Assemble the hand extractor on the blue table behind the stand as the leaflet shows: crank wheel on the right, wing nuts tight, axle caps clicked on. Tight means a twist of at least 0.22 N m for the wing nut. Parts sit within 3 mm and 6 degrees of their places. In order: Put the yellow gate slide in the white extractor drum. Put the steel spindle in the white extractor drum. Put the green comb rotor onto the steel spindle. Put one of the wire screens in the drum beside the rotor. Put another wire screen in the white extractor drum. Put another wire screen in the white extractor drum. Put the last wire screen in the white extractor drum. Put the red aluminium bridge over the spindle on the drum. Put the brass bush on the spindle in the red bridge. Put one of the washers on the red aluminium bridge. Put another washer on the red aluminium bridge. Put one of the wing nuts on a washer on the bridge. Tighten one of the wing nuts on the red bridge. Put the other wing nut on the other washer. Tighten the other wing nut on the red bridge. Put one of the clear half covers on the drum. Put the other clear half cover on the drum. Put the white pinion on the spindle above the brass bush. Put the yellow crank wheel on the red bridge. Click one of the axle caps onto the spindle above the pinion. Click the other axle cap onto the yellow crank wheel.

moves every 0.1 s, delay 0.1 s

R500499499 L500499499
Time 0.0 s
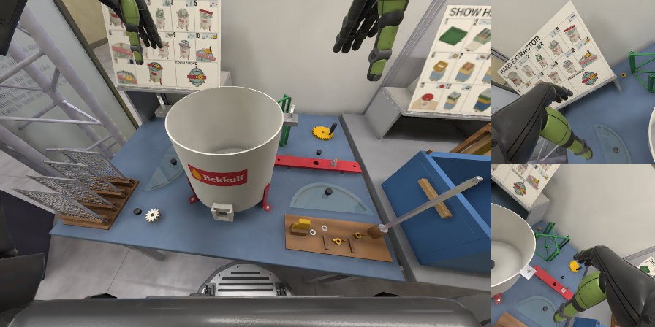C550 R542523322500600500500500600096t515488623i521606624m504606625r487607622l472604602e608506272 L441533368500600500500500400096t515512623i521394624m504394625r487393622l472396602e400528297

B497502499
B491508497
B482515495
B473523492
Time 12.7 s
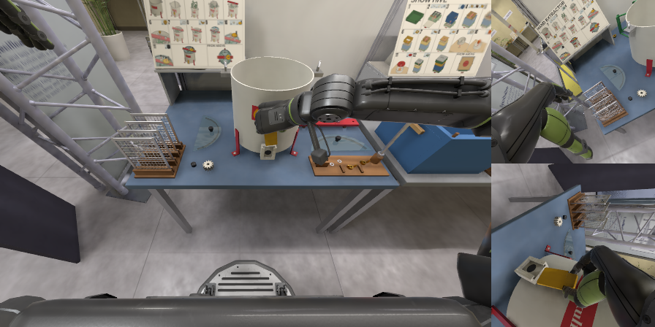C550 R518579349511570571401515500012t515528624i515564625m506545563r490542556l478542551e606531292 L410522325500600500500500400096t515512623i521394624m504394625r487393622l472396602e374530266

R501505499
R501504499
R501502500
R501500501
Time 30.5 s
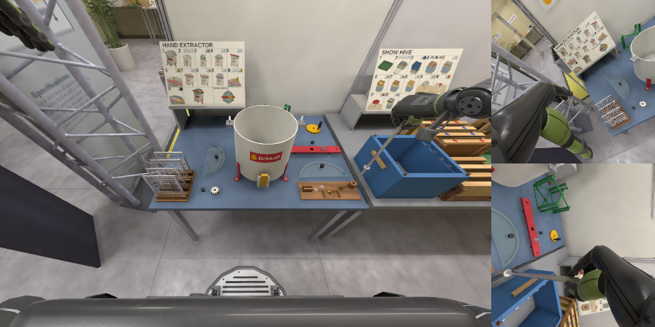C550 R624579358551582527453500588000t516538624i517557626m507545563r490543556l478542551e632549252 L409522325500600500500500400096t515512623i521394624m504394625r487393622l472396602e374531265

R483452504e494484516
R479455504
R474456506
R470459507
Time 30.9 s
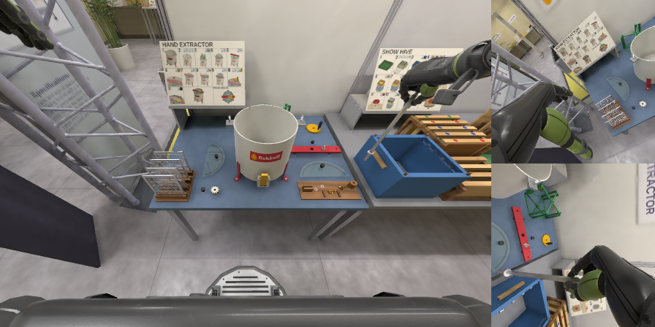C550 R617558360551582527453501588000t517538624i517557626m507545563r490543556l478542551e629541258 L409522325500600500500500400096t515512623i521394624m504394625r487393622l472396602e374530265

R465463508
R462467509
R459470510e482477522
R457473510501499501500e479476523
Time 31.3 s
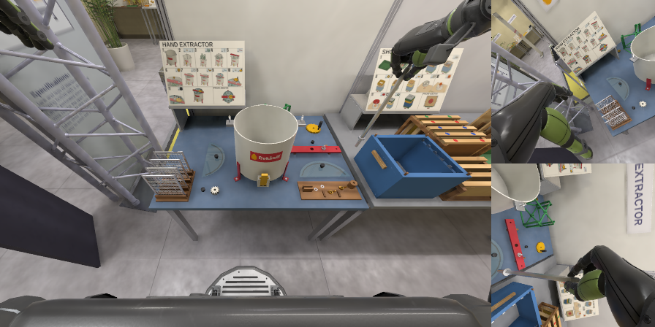C550 R599542365551582527453501588000t517538624i517557626m507545563r490543556l478542551e621530271 L409522325500600500500500400096t515512623i521394624m504394625r487393622l472396602e374530265

R455476510e477479524
R453479511e474480525
R452481511
R452484511
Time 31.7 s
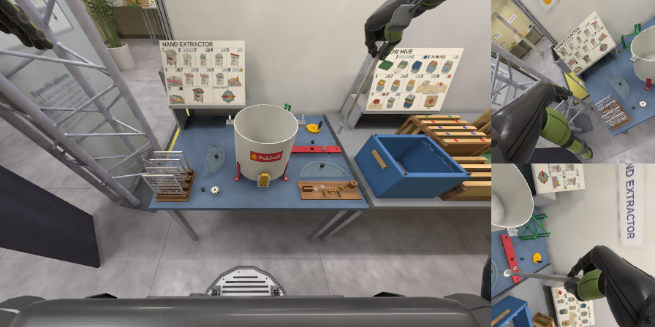C550 R581534370550582527452500588000t517538624i517557626m507545563r490543556l478542551e614523279 L409522325500600500500500400096t515512623i521394624m504394625r487393622l472396602e374530265

R451486512
R451488512
R451491511501499500500e464486520
R453495511e464488517
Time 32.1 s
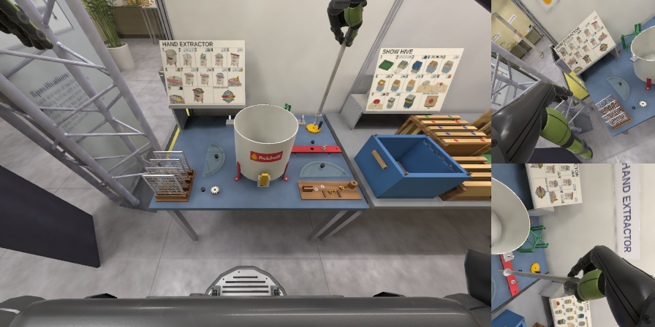C550 R559529375550582527452501588000t517538624i517557626m507545563r490543556l478542551e599516290 L409522325500600500500500400096t515512623i521394624m504394625r487393622l472396602e374530265

R455500510e464493517
R457506509e465498517
R460512509e469501515
R464518509e473504513
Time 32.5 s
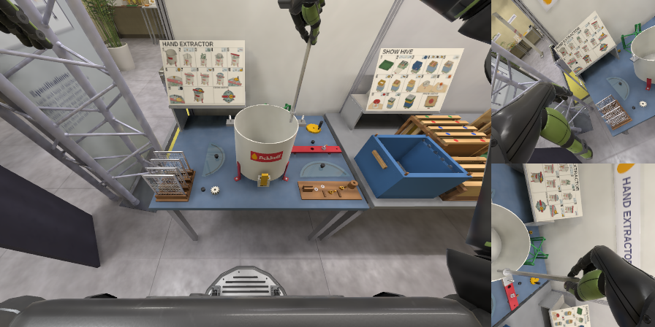C550 R539530380550582528451500587000t517538624i517557626m507545563r490543556l478542551e584512298 L409522325500600500500500400096t515512623i521394624m504394625r487393622l472396602e375530265

R470525507
R474531505501499500500
R479537504
R483540503
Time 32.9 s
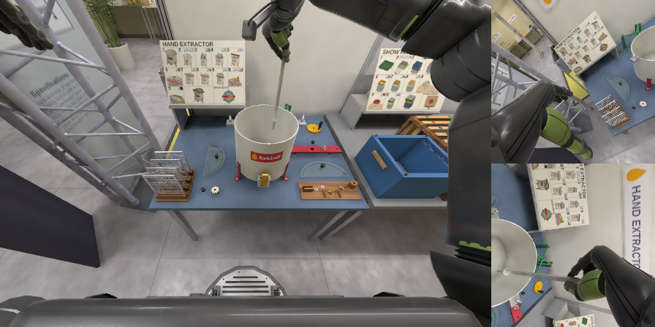C550 R526543384550582528451500587000t517538624i517557626m507545563r490543556l478542551e574516303 L410522325500600500500500400096t515512623i521394624m504394625r487393622l472396602e375530265

R489541502e495517509
R492542501500499500500e497516507
R495541500e499517507
R497538499e500517506
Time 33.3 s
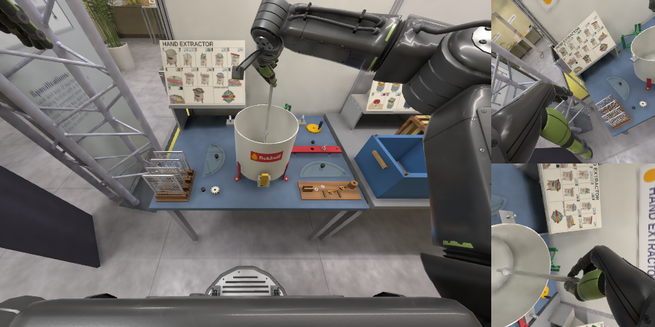C550 R520562386550582528450500587000t517538624i517557626m507545563r490543556l478542551e572523307 L410522325500600500500500400096t515512623i521394624m504394625r487393622l472396602e375530265

R499533499
R500529498
R500521498
R501516499
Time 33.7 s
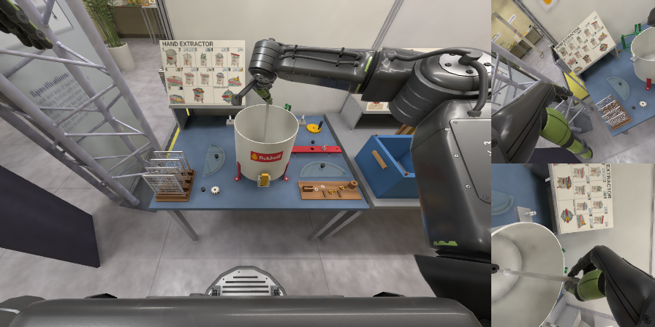C550 R520577385550582528450500587000t517538624i517557626m507545563r490543556l478542551e572530309 L410522325500600500500500400096t515512623i521394624m504394625r487393622l472396602e375530265

R501512499
R501509498
R501504498
hold
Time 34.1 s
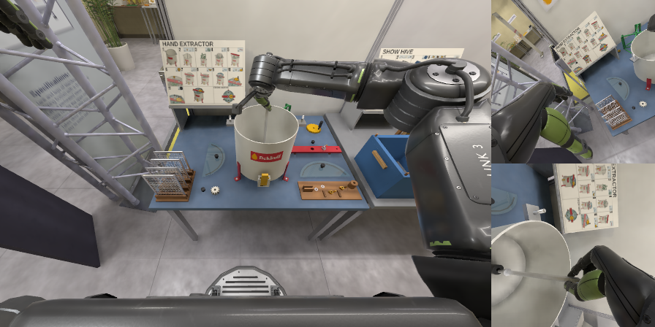C550 R519583386550582528451500587000t517538624i517557626m507545563r490543556l478542551e573533310 L410522325500600500500500400096t515512623i521394624m504394625r487393622l472396602e375530265

hold
hold
hold
hold
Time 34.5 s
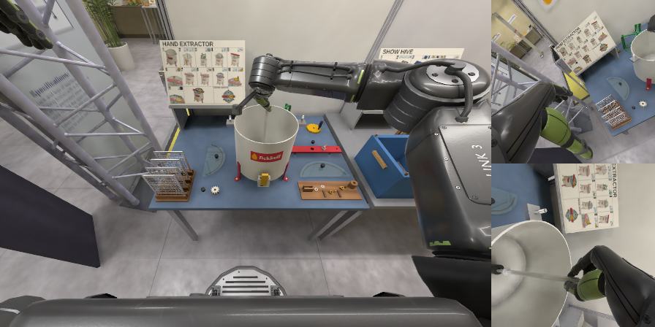C550 R519583386550582528450500587000t517538624i517557626m507545563r490543556l478542551e573534310 L410522325500600500500500400096t515512623i521394624m504394625r487393622l472396602e375530265

R502498499
hold
hold
hold
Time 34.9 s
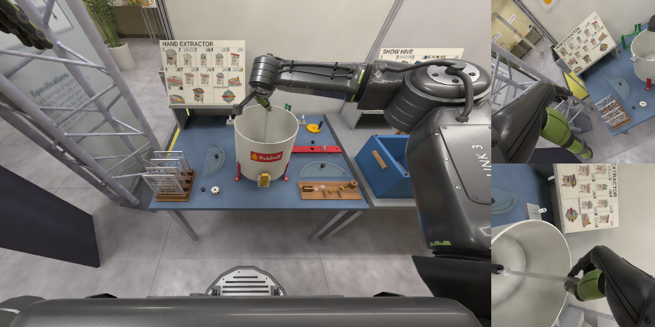C550 R520583386550582528450500587000t517538624i517557626m507545563r490543556l478542551e573534310 L410522325500600500500500400096t515512623i521394624m504394625r487393622l472396602e375530265

hold
hold
hold
hold
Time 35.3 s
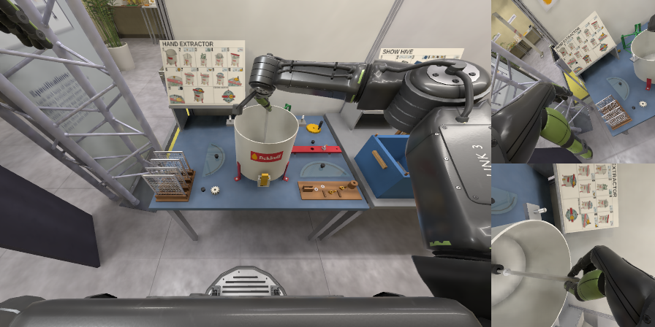C550 R520583386550582528450500587000t517538624i517557626m507545563r490543556l478542551e573534310 L410522325500600500500500400096t515512623i521394624m504394625r487393622l472396602e375530265

hold
hold
hold
hold
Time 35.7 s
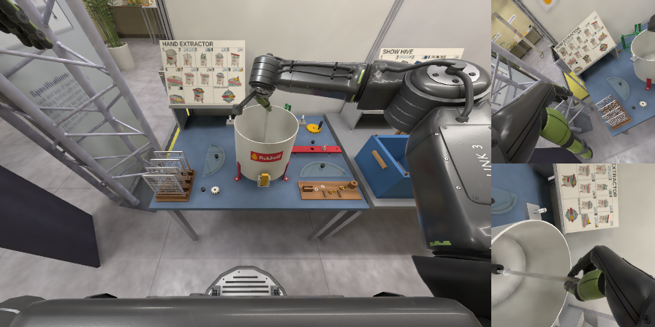C550 R520583386550582528450500587000t517538624i517557626m507545563r490543556l478542551e573534310 L410522325500600500500500400096t515512623i521394624m504394625r487393622l472396602e375530265

R499499499
R498500499
R498500499
hold
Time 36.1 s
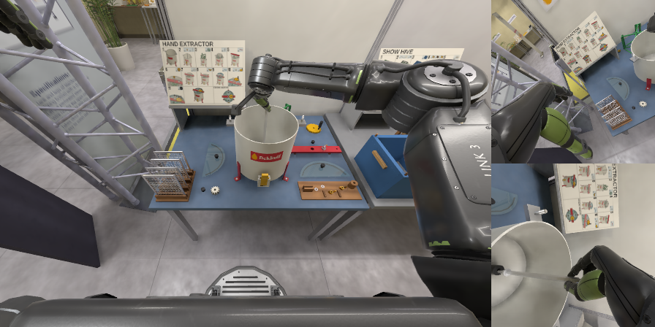C550 R519583386550582528450500587000t517538624i517557626m507545563r490543556l478542551e572534310 L410522325500600500500500400096t515512623i521394624m504394625r487393622l472396602e375530265

R500499499
R501499500
R502500500
R502500499
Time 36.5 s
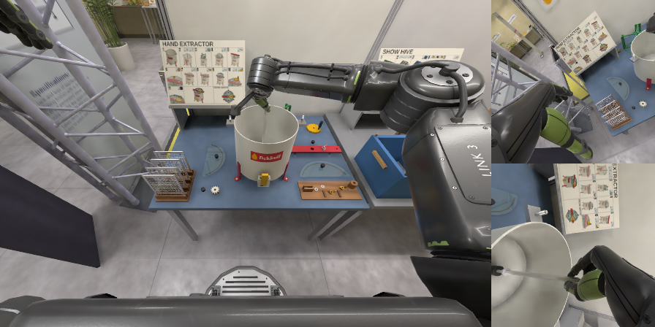C550 R519584386550582528450500587000t517538624i517557626m507545563r490543556l478542551e572534311 L410522325500600500500500400096t515512623i521394624m504394625r487393622l472396602e375530265

R502501499
R502501500
hold
R501500499
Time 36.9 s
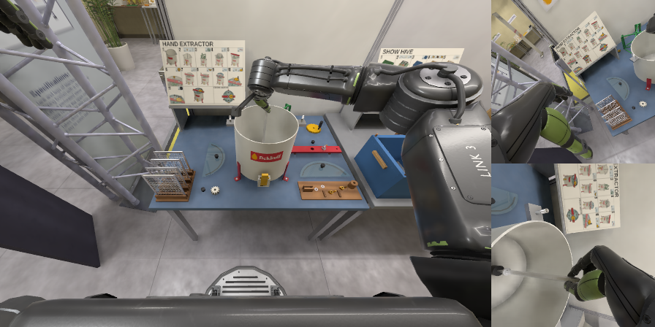C550 R519585387550582528451500587000t517538624i517557626m507545563r490543556l478542551e572535311 L410522325500600500500500400096t515512623i521394624m504394625r487393622l472396602e375530265

R500502498
R500502498
R501502497
R501503497501499500500
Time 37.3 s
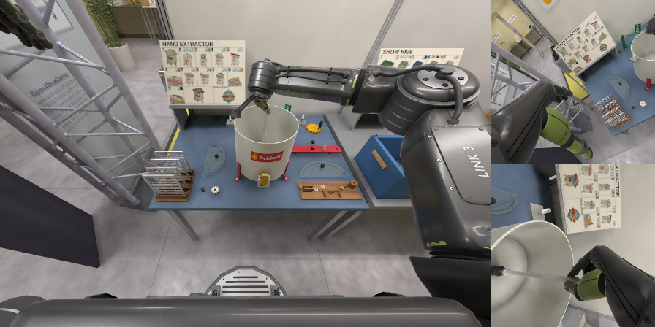C550 R519586386550582528450500587000t517538624i517557626m507545563r490543556l478542551e572535311 L410522325500600500500500400096t515512623i521394624m504394625r487393622l472396602e375530265

R501503497
R501503497
R501503497e499499500
R501504497501499500500
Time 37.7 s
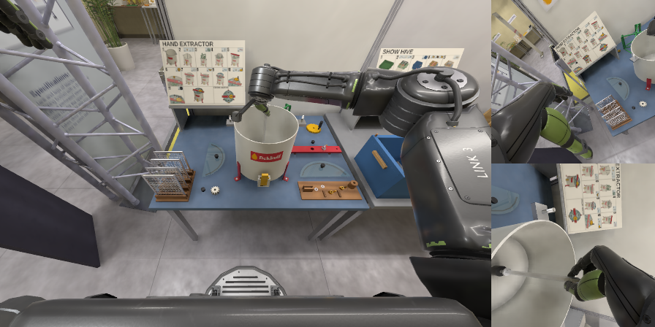C550 R519588386550582529450500586000t517538624i517557626m507545563r490543556l478542551e572536311 L410522325500600500500500400096t515512623i521394624m504394625r487393622l472396602e375530265

R500503497
R501504498
R501504499
R501504499
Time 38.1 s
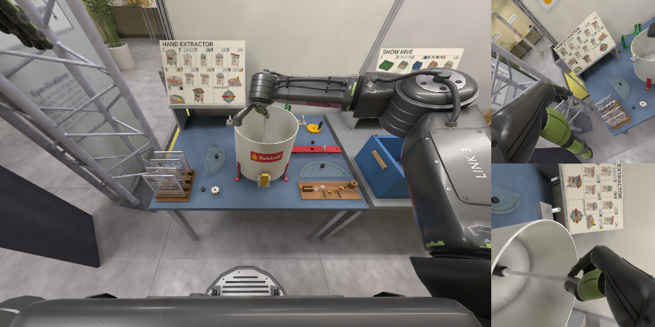C550 R519590385550581530449499586000t517538624i517557626m507545563r490543556l478542551e573537311 L410522325500600500500500400096t515512623i521394624m504394625r487393622l472396602e375530265

R501502498
R501501498
R501501499
R501501499
